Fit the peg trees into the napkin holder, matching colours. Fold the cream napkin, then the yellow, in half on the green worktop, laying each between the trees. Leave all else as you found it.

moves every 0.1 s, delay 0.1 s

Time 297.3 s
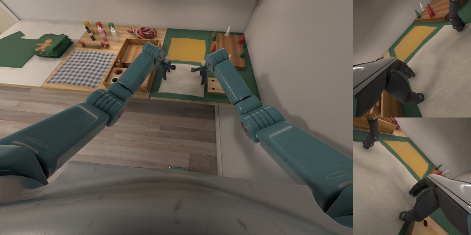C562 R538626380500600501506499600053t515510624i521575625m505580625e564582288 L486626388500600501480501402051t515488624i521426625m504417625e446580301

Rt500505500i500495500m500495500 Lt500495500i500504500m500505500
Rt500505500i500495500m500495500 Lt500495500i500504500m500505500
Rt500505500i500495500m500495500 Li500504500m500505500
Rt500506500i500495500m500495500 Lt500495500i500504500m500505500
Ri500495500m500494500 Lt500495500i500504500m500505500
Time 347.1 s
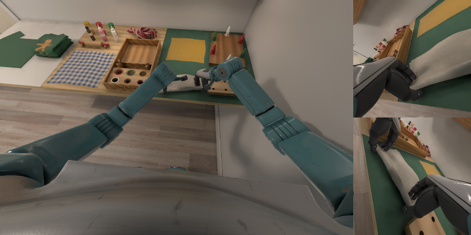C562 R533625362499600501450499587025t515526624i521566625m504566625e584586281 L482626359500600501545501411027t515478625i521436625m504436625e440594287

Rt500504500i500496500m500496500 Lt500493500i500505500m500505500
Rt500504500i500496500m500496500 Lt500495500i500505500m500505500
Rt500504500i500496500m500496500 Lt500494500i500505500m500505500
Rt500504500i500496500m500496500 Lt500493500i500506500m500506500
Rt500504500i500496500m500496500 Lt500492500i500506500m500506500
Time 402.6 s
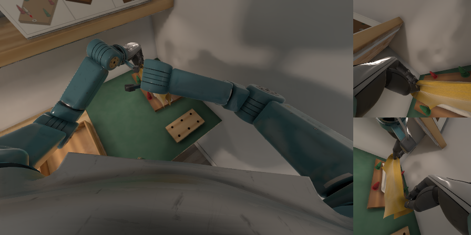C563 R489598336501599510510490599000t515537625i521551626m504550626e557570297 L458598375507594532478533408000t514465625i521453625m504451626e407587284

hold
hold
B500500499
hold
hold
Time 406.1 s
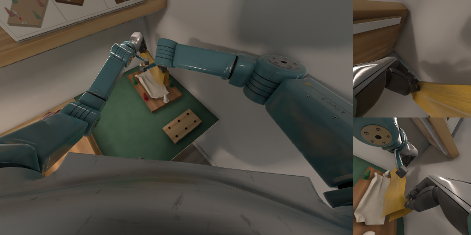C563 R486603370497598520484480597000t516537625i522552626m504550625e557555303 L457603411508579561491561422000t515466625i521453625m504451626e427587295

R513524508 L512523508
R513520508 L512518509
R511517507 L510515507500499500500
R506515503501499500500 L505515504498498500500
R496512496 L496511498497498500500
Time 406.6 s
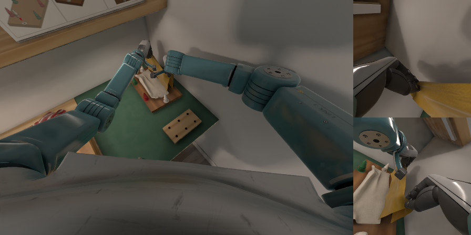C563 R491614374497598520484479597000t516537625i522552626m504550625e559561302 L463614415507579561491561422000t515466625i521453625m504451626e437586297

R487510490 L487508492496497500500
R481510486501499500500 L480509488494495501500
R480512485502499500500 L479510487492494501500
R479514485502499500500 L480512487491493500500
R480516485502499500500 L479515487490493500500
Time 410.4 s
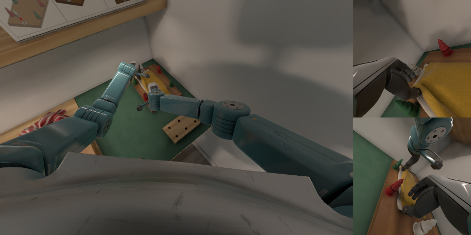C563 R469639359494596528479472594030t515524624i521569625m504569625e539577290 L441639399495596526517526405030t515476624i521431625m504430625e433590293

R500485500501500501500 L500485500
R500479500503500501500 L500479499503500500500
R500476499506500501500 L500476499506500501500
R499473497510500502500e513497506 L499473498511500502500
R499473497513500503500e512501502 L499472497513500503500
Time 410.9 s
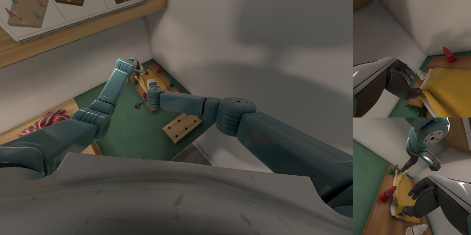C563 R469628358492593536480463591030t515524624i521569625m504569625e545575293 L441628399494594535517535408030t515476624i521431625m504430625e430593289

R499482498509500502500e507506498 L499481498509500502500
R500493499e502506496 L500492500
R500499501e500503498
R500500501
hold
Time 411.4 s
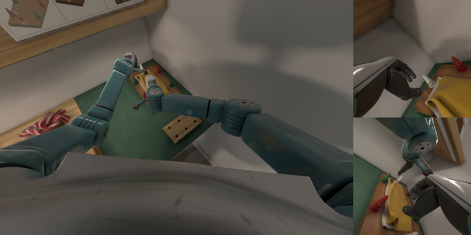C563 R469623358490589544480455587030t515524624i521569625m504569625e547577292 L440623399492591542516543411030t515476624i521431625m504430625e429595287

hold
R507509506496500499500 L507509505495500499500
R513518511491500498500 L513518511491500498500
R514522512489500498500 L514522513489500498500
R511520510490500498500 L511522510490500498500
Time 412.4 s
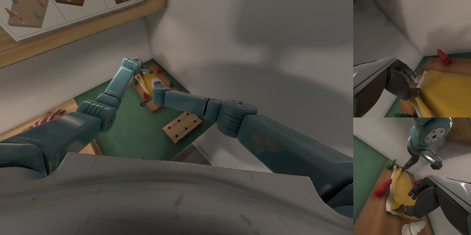C563 R473637361493596528479471593030t515524624i521569625m504569625e543578291 L444637402496597526517526405030t515476624i521431625m504430625e436588296

R492504494 L492503495
R493504495 L493504495
R493503495 L493504495
R495502497 L495502497
hold
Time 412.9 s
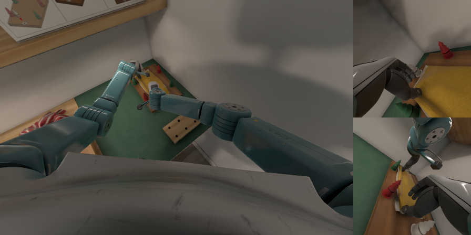C563 R469638359494596528479471593030t515524624i521569625m504569625e540579289 L441638400496596526517526405030t515476624i521431625m504430625e433590293

R500500500
hold
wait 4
L499499500
hold
hold
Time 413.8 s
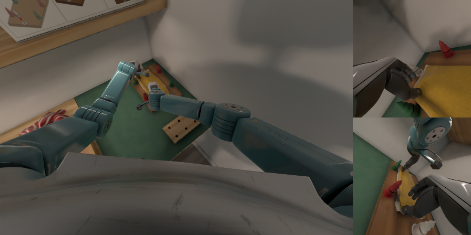C563 R469638359494596528479471593030t515524624i521569625m504569625e540579289 L440638400496596526517526405030t515476624i521431625m504430625e433590293

hold
R500486499503500500500 L500486499504500501500
R500472498507500501500e515495508 L500472498507500502500e490507490
R499466496508500502500 L499466496508500502500e487507488
R496468493507500502500 L497468493509501501500
R489470484505501501500 L490471483509502501500
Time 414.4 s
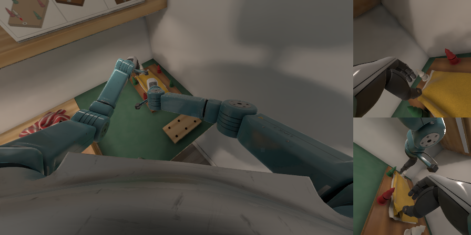C563 R469627358492593537480462590030t515524624i521569625m504569625e546577292 L440627399494593535516536408030t515476624i521431625m504430625e428594288

R483473473 L482474472508503501500
R478475465 L478476465507505501500
R478478464499501499500e485497498 L477478463507505501500
R478479464498501499500e481495497 L477480463507505501500
R479480466e480496496 L479481465507505500500
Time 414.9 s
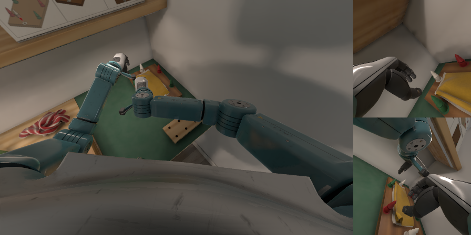C563 R459613342492592539481460590030t515524624i521569625m504569625e540576291 L430613383495587549509549414030t515476624i521431625m504430625e410598268

R486487478499501500500 L487488478504504500500
R495496492 L495496492
L499500501
hold
hold
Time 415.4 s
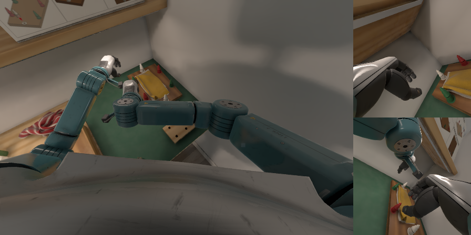C563 R455609335492592538482461590030t515524624i521569625m504569625e536576290 L426609375497584554505554416030t515476624i521431625m504430625e404598262

hold
hold
hold
hold
hold
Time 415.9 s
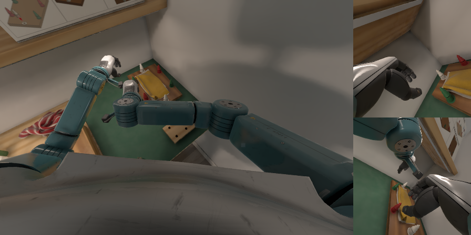C563 R455609335492592538482461590030t515524624i521569625m504569625e537576290 L426609376497584553505554416030t515476624i521431625m504430625e404598262

hold
hold
hold
hold
hold
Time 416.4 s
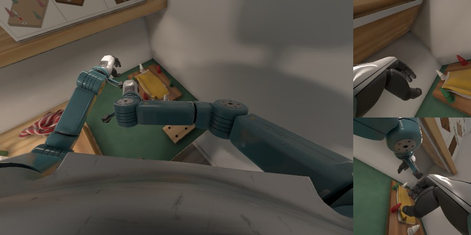C563 R455609335492592538482461590030t515524624i521569625m504569625e537576290 L426609376497584553505554416030t515476624i521431625m504430625e404598262

done
